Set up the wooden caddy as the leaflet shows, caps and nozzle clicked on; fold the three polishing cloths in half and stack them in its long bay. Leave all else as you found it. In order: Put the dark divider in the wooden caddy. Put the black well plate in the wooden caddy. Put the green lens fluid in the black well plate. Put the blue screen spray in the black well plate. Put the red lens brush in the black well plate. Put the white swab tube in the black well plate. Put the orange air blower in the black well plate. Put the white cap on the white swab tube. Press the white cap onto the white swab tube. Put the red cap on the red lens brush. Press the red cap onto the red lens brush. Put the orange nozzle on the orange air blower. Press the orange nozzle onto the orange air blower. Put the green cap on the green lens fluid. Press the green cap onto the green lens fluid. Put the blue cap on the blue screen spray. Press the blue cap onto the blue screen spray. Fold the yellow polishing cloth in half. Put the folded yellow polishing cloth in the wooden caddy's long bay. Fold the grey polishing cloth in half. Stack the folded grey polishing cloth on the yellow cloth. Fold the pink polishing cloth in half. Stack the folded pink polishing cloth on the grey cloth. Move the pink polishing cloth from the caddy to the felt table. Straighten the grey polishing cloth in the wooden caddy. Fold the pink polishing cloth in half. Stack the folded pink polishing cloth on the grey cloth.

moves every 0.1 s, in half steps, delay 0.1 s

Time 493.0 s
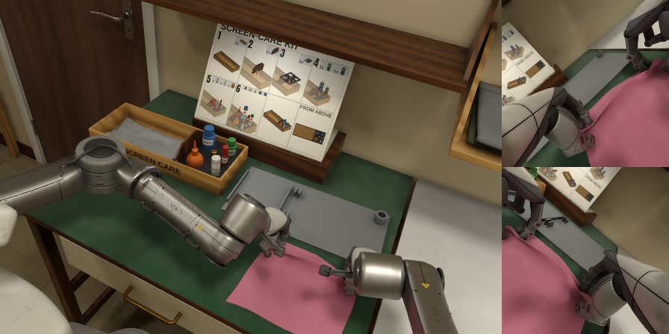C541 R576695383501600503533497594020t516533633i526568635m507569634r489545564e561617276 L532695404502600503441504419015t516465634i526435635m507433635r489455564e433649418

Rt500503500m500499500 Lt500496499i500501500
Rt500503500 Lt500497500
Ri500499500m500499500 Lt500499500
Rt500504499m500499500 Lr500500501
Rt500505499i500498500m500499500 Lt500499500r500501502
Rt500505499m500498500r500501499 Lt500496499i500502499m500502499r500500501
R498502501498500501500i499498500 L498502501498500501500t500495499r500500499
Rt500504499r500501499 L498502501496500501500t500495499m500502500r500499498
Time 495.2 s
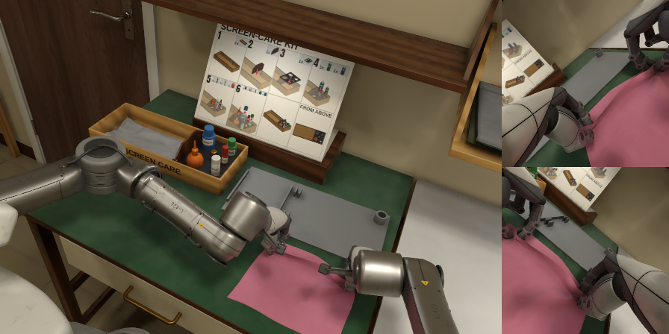C541 R576695383501600502533498594003t517543633i525563635m507562634r489546562e561617277 L533696405501600501441502419001t517457633i525439635m507439634r489454562e433649418

Lt500497499m500501499
Rm500499500 Lt500497499
Rt500502499i500497499 Lt500497499
Rt500502500 Lt500497499m500501500
Rt500501500m500499500 Lt500497499
Rt499501500i500497500 Lt500497499
Rm500498500 Lt500497500
Rt500501499i500496499
Rt500502499
Lt500497499i500503500m500502500
Rt500502500 Lt500497499
Rt500502500 Lt500497499
Rt500502500 Lt500496499i500503499m500502499
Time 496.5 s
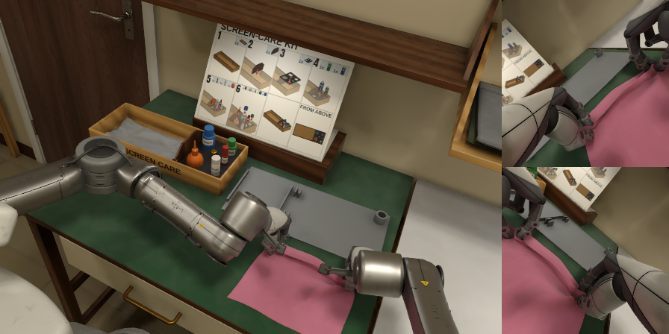C541 R576695383501600502533498594000t518544633i526561635m507560634r489546562e561617277 L532695405501600501441502419000t517457633i526441635m507441634r489454562e433649418

Rt500503499m500498499 L497502499t500495498m500503499
R497502499t500507498i499495499m500496498 L497500499t501491497i499505498m499505498
R497500499t500509497i499494499m500495498r500501499 L497498499t501489496i498506498r500500499
R497496499t500508497 L497496499t501489496e502490499
R497492497t500509497i499494498r500501499 L497492499t501489496i499506498m500504498e504486499
R497488497t500509497i498494498m499495498r500500499 L497488499t501489496r500499499e505494496
R497484497t500509497 L497482497t501489496e505496496
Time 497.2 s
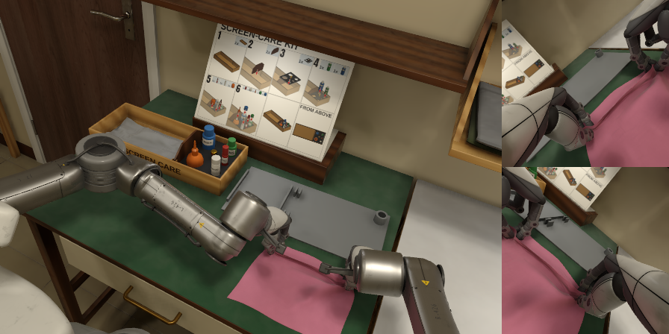C541 R576695383501600502533498594000t518545633i526560635m507559634r489547561e561617276 L533695405501600501441502419000t518456633i525441635m506442634r489454561e433648418

R495474498t500509497 L496474495t501489496e505490496
R496464495502500499500t500509497i499494498 L495464493502500499500t501489496e504482499
R495454493t500509497e492500484 L495454493t501489496e504474499
R495454491502500499500t500510497 L493454492504500499500t501489496m500504498
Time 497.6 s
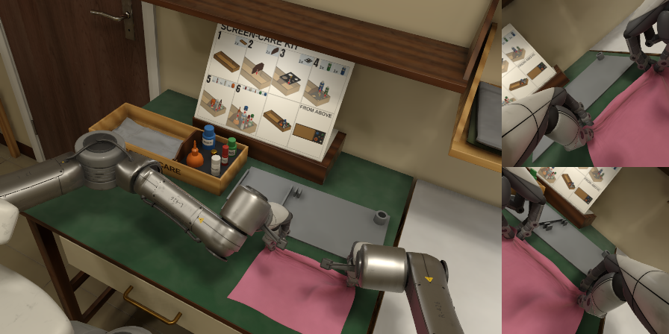C541 R576689382501600502533498594000t518545633i525560635m506559634r489546560e559617273 L532689404502600502441503419000t518456633i526441635m506442634r489453560e433644418

R494448494t500510497i499493498 L495450493t501489496
R494456494502500499500t500510497m500495498 L494456494t501489496
R495458493t501510496 L496458495501500497500t501489496
R495462493502500499500t501510496m500494498 L495462493t501489496
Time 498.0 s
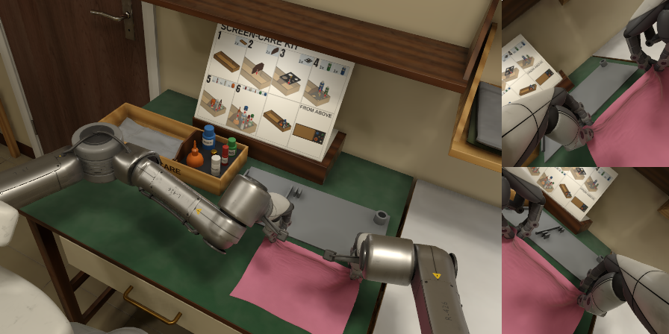C541 R575679381502600504533496594000t518545633i526560635m506559634r489546560e558615270 L532679403502600503441504419000t518456633i526441635m507442634r489453560e434639418

R494468496t501511496i498492497 L496470495t501489496
R497478497502500499500t501511496 L496478495t501489496
R497488499t501511496 L497488497t501489496
R497494499t501511496 L497494499t501489496
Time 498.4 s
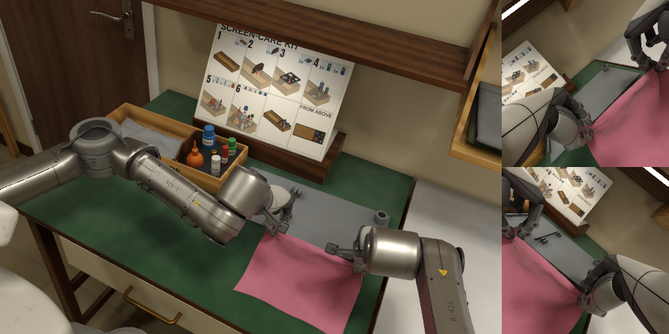C541 R575674380502600505533495594000t518545633i525559635m507558635r489546560e557615268 L531674402503600504441505419000t518456633i526441635m507442634r489453560e434637418

Rt501511496 Lt501489496
Rt501511496 Lt501489496
Rt501511496 Lt501489496
R497488499t501511496 L497488499502500499500t501489496
R496476499502500499500t501511496 L496476499t501489496
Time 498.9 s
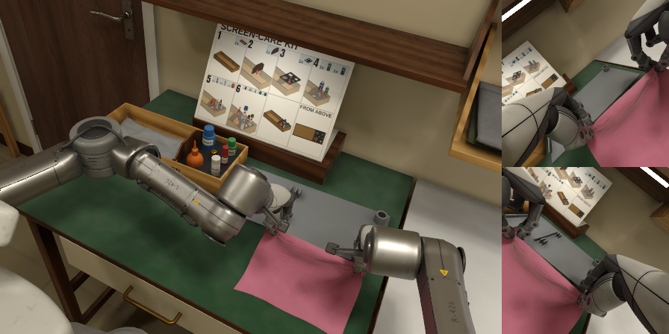C541 R575674380502600505533495594000t518545633i525559635m507558635r489546560e557615268 L531674402503600504441505419000t518456633i526441635m507442634r489453560e434636418

R496462499504500499500t501511496 L493462498503500497500t501489496
R494454500504500499500t501511496 L493454498505500496500t501489496e497470499
R492446503506500498500t501511496 L494448500505500496500t501489496e497454497
R491442503506500498500t501511496 L492442503505500496500t501489496e492440496
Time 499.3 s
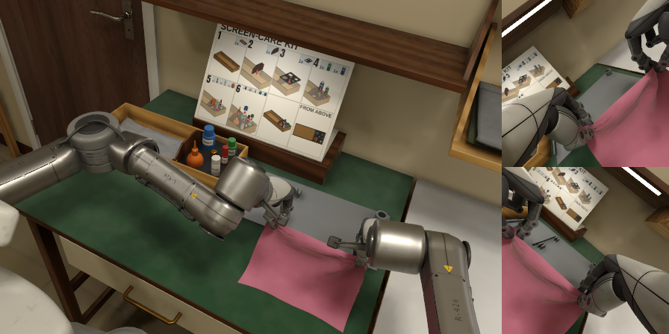C541 R574666380503600507533492594000t518545633i525559635m507558635r489546560e556614267 L531666402505600507441508420000t518456633i526441635m507442634r489453560e433630418

R485442505506500498500t501511496 L483442506t501489496e487444500
R480442509506500498500t501511496 L477442508504500499500t501489496e481460507
R470444517505498496500t501511496 L469446513506500498500t501489496e474450509
R461448522505498496500t501511496 L462448518506498498500t501489496e465440510
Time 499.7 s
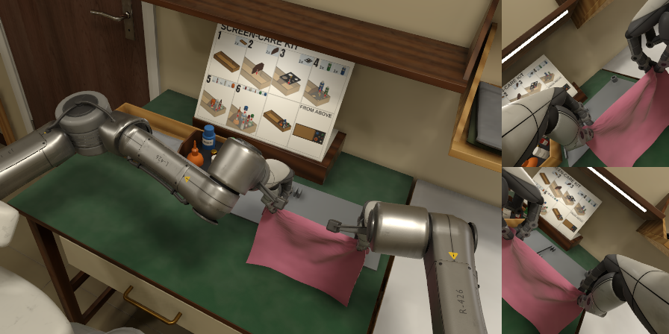C541 R571654382504599512532488594000t518545633i525559635m507558635r489546560e556614267 L528654404507599510441512420000t518456633i526441635m507442634r489453560e428619419

R452450526505498496500t501511496 L454450525506498498500t501489496e459452517
R447452529505498496500t501511496 L446450528506500498500t501489496
R440452534505498496500t501511496 L441452532506500498500t501489496
R436454535505498496500t501511496 L438454535506498500500t501489496
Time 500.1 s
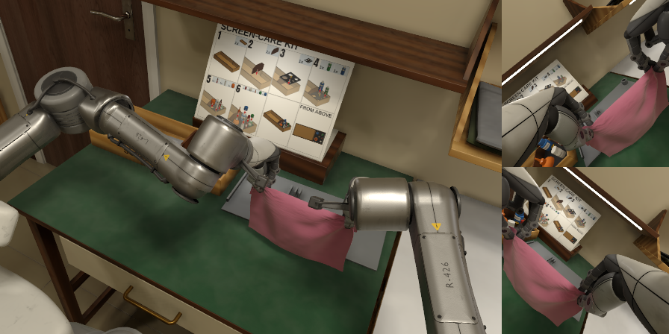C541 R562644388507599515531483594000t518545633i525559635m507558635r489546560e558612273 L518644409509599514442517420000t518456633i526441635m507442634r489453560e418611424

R432458537505498496500t501511496 L432460537506498500500t501489496
R431466537503498497500t501511496 L430464536506498500500t501489496
R427474539503498497500t501511496 L427474539t501489496e434490530
R423482540t501511496e506476564 L425482539t501489496e430494531
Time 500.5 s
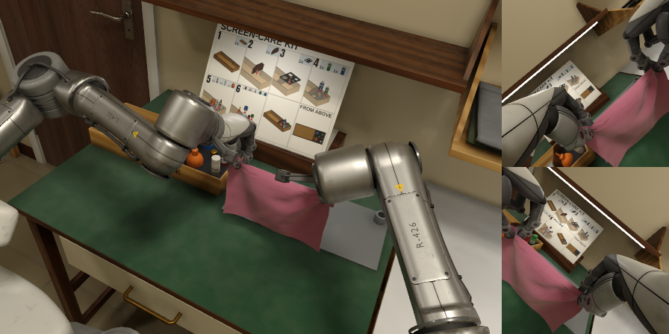C541 R548636396509598518529480594000t518545633i525559635m507558635r489546560e560609283 L504636417509598519443521420000t518456633i526441635m507442634r489453560e405607431

R420488543t501511496e504472571 L422488543500500500500t501489496e422502532
R417490547t501511496 L416492545t501489496
R414494545t501511496 L414496545t501489496
R414494545502498499500t501511496 L414496545t501489496
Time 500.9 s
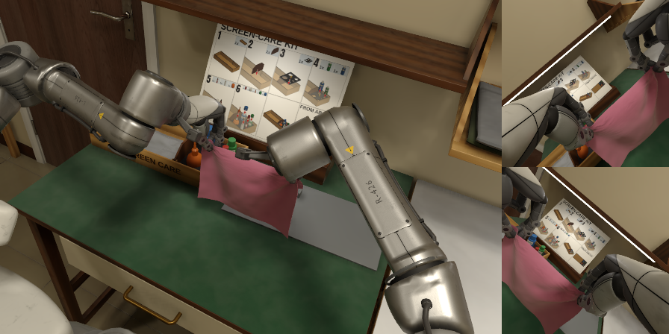C541 R531634406509598519529479594000t518545633i525559635m507558635r489546560e560603299 L488634427510598519443521420000t518456633i526441635m507442634r489453560e387609438

R414494545t501511496 L416494545500498500500t501489496
R414494545t501511496e479468590 L416494545t501489496
R412494546t501511496e473466590 L414494545t501489496
R414494545502500499500t501511496 L412494546503500501500t501489496
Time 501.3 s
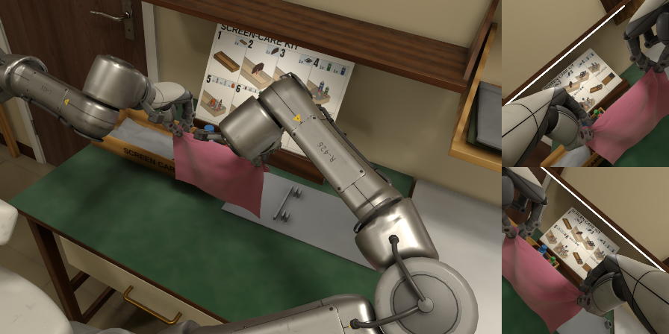C541 R514633416510598519528479594000t518545633i525559635m507558635r489546560e557596318 L471634437510598519444522420000t518456633i526441635m507442634r489453560e368612441

R414494545t501511496 L414494545t501489496e404508498
R414494545t501511496 L416494545t501489496
R414494545502498499500t501511496 L414494545500498500500t501489496
R415494547t501511496 L414494545t501489496e411526489
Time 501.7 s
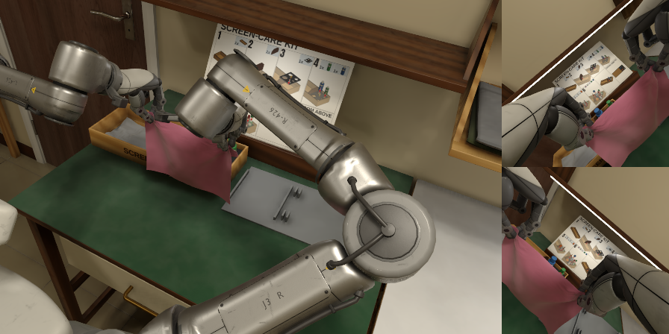C541 R496633426510598520528478594000t518545633i525559635m507558635r489546560e548591336 L453633447510597520444522420000t518456633i526441635m507442634r489453560e348614440

R416494545t501511496 L414494545t501489496e419530486
R416496545t501511496 L416494545t501489496e417526481
R416496545502500499500t501511496 L416494545t501489496e416516473
R416494545t501511496 L416494545502498499500t501489496e416510466
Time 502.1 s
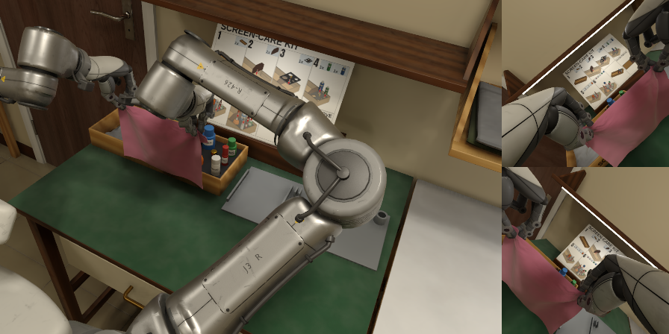C541 R478632436510597520527478594000t518545633i525559635m507558635r489546560e536587353 L435632457510597520444523420000t518456633i526441635m507442634r489453560e329619436

R416494545t501511496 L415494543t501489496
R416494545502498499500t501511496 L417494542t501489496
R420494543t501511496 L422494543t501489496
R428494543t501511496 L426494543t501489496
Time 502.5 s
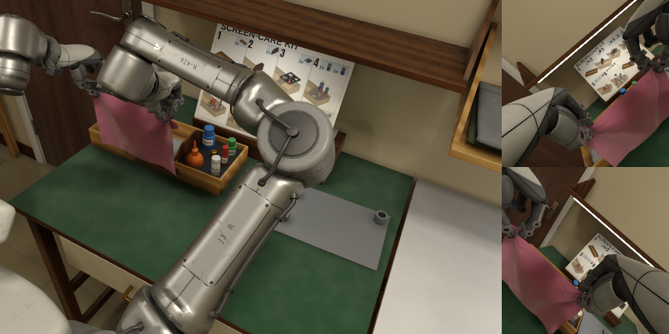C541 R460631447511597521526477594000t518545633i525559635m507558635r489546560e520584366 L417631467510597521445523420000t518456633i526441635m507442634r489453560e313620427

R443496542t501511496 L441494542502498499500t501489496
R456496543504500501500t501511496 L456494543t501489496
R474496547t501511496 L474496547t501489496
R491496552t501511496 L491496552t501489496
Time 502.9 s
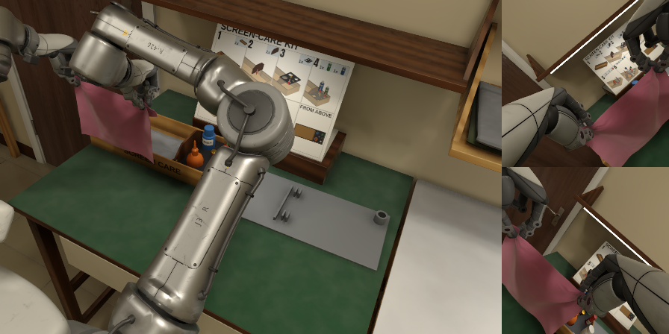C541 R449630456511597522526476594000t518545633i525559635m507558635r489546560e510585374 L405630477511597522446524420000t518456633i526441635m507442634r489453560e307621423

R507496557t501511496 L507496557t501489496
R519496559t501511496 L519496559t501489496
R524498555t501511496 L523496553t501489496e538506529
R526498548t501511496 L523498547t501489496e537504525
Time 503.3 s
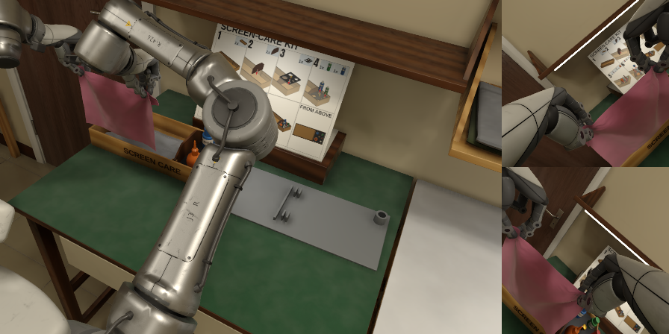C541 R450630469511597521526477594000t518545633i525559635m507558635r489546560e506589379 L407630489510597521446523419000t518456633i526441635m507442634r489453560e313623428

R524500543t501511496 L522498543t501489496
R523502541t501511496 L522500543t501489496
R524504543t501511496 L522504543t501489496
R521506541t501511496 L523506541t501489496
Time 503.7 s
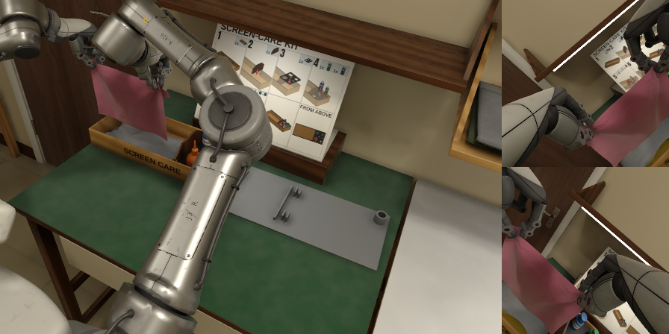C541 R455630479510597522526476594000t518545633i525559635m507558635r489546560e505593382 L411631499510597521446523419000t518456633i526441635m507442634r489453560e320624433

R520508539t501511496 L522508539t501489496
R520510539t501511496 L520508538t501489496
R520512538t501511496 L520510538t501489496
R519512536t501511496 L519512536t501489496
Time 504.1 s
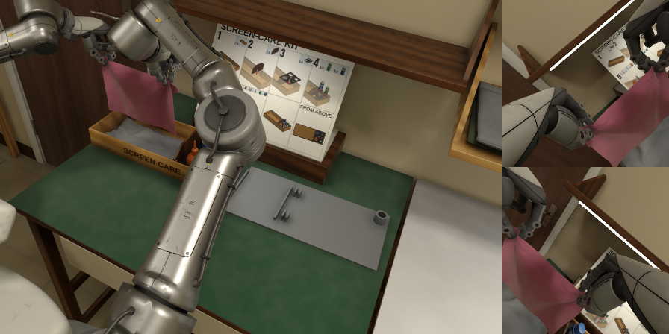C541 R459633488510597522526476594000t518545633i525559635m507558635r489546560e502597385 L416633508510597521446523419000t518456633i526441635m507442634r489453560e327626436

R518514532t501511496 L518514534t501489496
R517514530t501511496 L518512532t501489496
R516510528t501511496 L516510528t501489496
R515508524t501511496 L512508523t501489496
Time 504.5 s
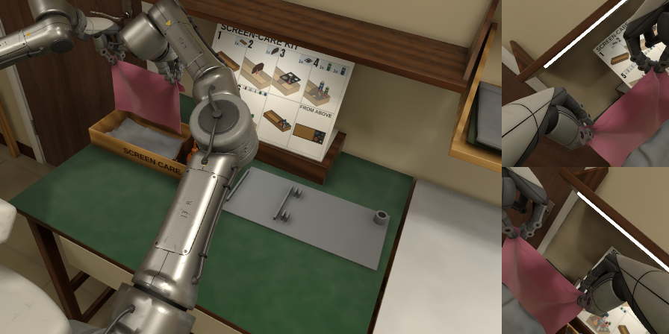C541 R463636496510597522526476593000t518545633i525559635m507558635r489546560e499602388 L419636516510597521446523419000t518456633i526441635m507442634r489453560e333628439

R510508518t501511496 L510506518t501489496
R508504512t501511496 L507504513t501489496
R504500505t501511496 L506500504t501489496
Rt501511496 Lt501489496
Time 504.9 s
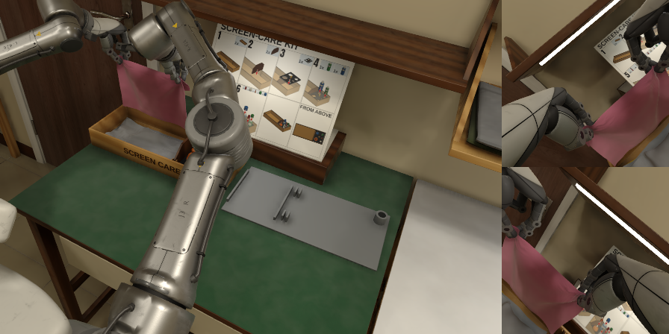C541 R465638500510597522526476593000t518545633i525559635m507558635r489546560e498603390 L421638520510597522446524419000t518456633i526441635m507442634r489453560e335629440

Rt501511496 Lt501489496
R501498496t501511496 Lt501489496
Rt501511496 Lt501489496
Rt501511496 Lt501489496
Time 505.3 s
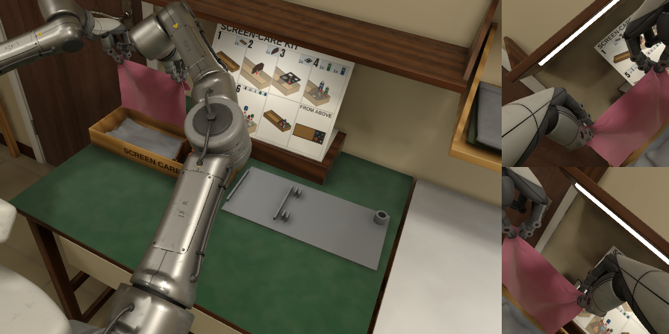C541 R465638500510597522526476593000t518545633i525559635m507558635r489546560e498604390 L421638520511597522446524419000t518456633i526441635m507442634r489453560e336629440

R502498495t501511496 Lt501489496
R504498494t501511496 L503496497t501489496
R504498494t501511496 L505496496t501489496
Rt501511496 Lt501489496
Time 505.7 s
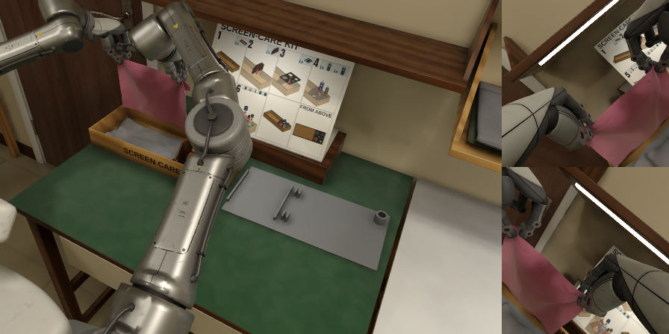C541 R465638500510597522526476593000t518545633i525559635m507558635r489546560e498604390 L422638520511597522446524419000t518456633i526441635m507442634r489453560e336629440

Rt501511496 Lt501489496
Rt501511496 Lt501489496
Rt501511496 Lt501489496
Rt501511496 Lt501489496
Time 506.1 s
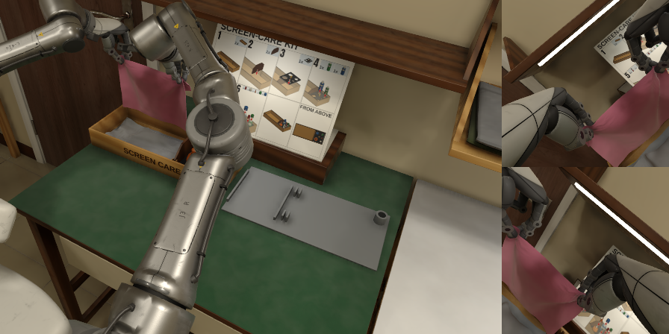C541 R465638500510597522526476593000t518545633i525559635m507558635r489546560e498604390 L422638520511597522446524419000t518456633i526441635m507442634r489453560e336629440

Rt501511496 Lt501489496
Rt501511496 Lt501489496
Rt501511496 Lt501489496
Rt501511496 Lt501489496
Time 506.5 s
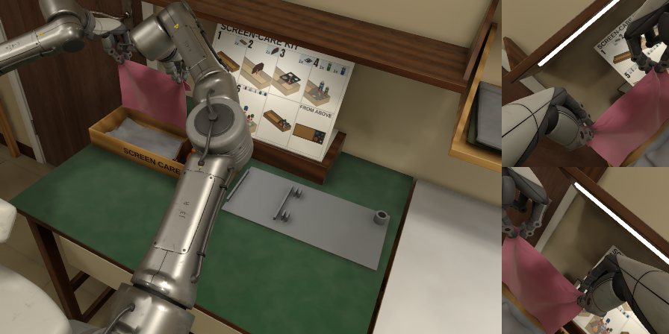C541 R465638500510597522526476593000t518545633i525559635m507558635r489546560e498604390 L422638520511597522446524419000t518456633i526441635m507442634r489453560e336629440

Rt501511496 Lt501489496
Rt501511496 Lt501489496
Rt501511496 Lt501489496
Rt501511496 Lt501489496
Rt501511496 Lt501489496
R501500497t501511496 L501500497t501489496
R504504499t501511496 L502504499t501489496
R505510502t501511496 L503510501t501489496
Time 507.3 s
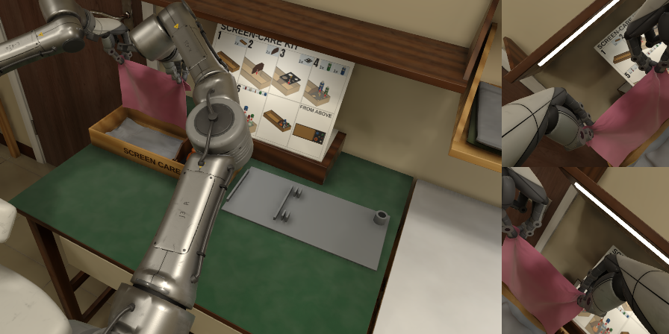C541 R465638500510597522526476593000t518545633i525559635m507558635r489546560e498604390 L422638520511597522446524419000t518456633i526441635m507442634r489453560e336629441

R506516506t501511496 L503514503t501489496
R505520509t501511496 L505518502t501489496
R505520509t501511496 L506520504t501489496e505506502
R507520508t501511496 L504520505t501489496
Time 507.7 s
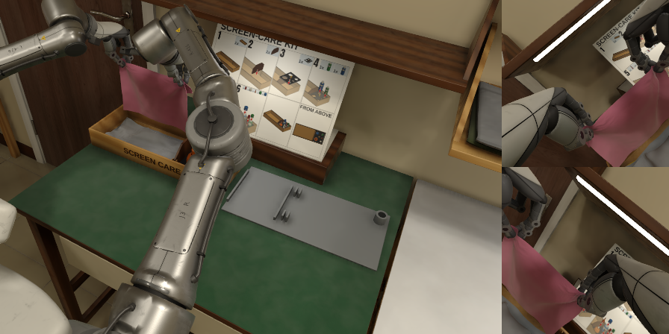C541 R466642502510597522526476593000t518545633i525559635m507558635r489546560e498606391 L423642522511597522446524419000t518456633i526441635m507442634r489453560e336631441

R509518507t501511496 L504516505t501489496
R506518506t501511496 L503518503t501489496
R503520503t501511496 L503518501t501489496
R502520499t501511496 L501518497t501489496
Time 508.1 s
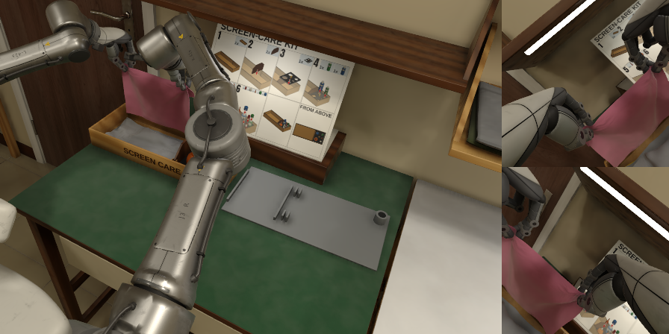C541 R467646504510597522526476593000t518545633i525559635m507558635r489546560e498609392 L423646523510597522446524419000t518456633i526441635m507442634r489453560e336633441

R501518497t501511496 L502516495t501489496
R500516494t501511496 L501514496t501489496
R499514490t501511496 L499514492t501489496
R498512488498500501500t501511496 L496514489t501489496
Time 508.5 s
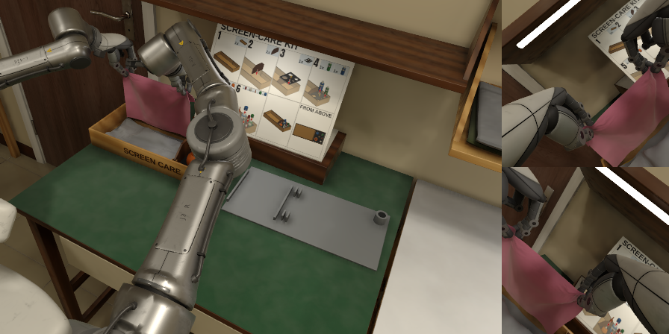C541 R467651504510597522526476593000t518545633i525559635m507558635r489546560e499610392 L423650523510597522446524420000t518456633i526441635m507442634r489453560e335635441

R497512484t501511496 L495512485498500501500t501489496
R495512480498500501500t501511496 L494510483t501489496
R495512479498500501500t501511496 L493512481t501489496
R492514477t501511496 L493514479498500501500t501489496
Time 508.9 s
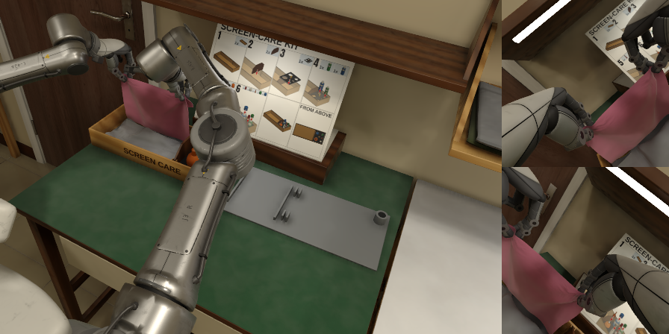C541 R466654501510597521526477594000t518545633i525559635m507558635r489546560e501610392 L422653520510597521446523419000t518456633i526441635m507442634r489453560e332636440

R490516478498500501500t501511496 L493514479t501489496
R492518477496500501500t501511496 L493516479497500503500t501489496
R491520475t501511496 L492520477t501489496
R491522475t501511496 L494522477t501489496
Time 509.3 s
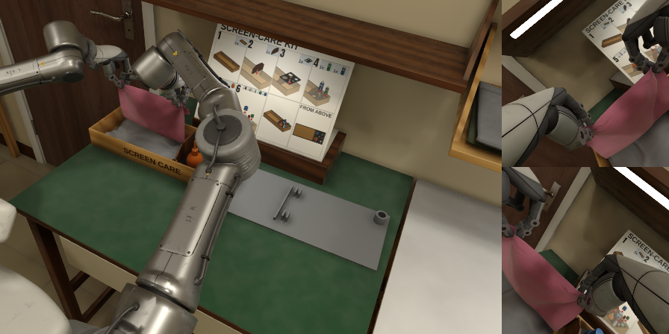C541 R464657498510598520526478594000t518545633i525559635m507558635r489546560e503610391 L420656517509598520446522419000t518456633i526441635m507442634r489453560e330637439

R491522474498500501500t501511496 L491522475498502501500t501489496
R491522474t501511496 L489522476t501489496
R491522475496500501500t501511496 L492520477498500501500t501489496
R491522475t501511496 L492520477496500501500t501489496
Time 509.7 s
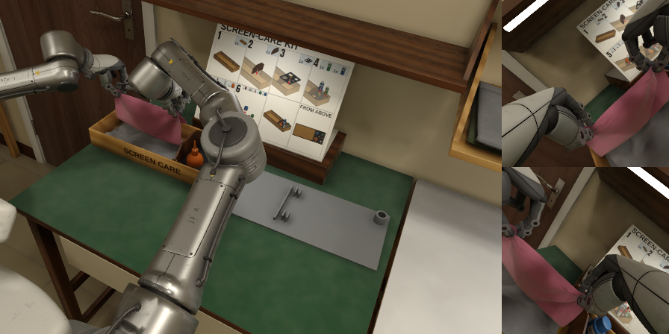C541 R462663492509598519527480594000t518545633i525559635m507558635r489546560e505611390 L418662512509598519445520419000t518456633i526441635m507442634r489453560e324640437

R491522475499500503500t501511496 L492522477t501489496
R491520474499500503500t501511496 L491520475498500501500t501489496
R491522474t501511496 L491522475498500501500t501489496
R491522475496500501500t501511496 L492520477t501489496
